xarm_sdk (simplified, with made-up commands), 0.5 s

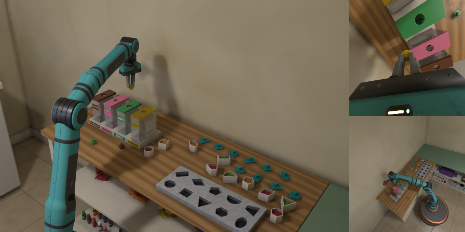R 638 452 248, 0 1 -100, -100 -9 0, 14. Base. Camera -104 -1220 1103, 45 74 -50, 86 -51 2
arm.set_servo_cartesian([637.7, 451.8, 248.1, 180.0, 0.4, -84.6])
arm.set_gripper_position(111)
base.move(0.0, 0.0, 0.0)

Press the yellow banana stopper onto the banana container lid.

arm.set_servo_cartesian([627.9, 311.5, 262.7, 180.0, 0.1, -84.6])
arm.set_gripper_position(61)
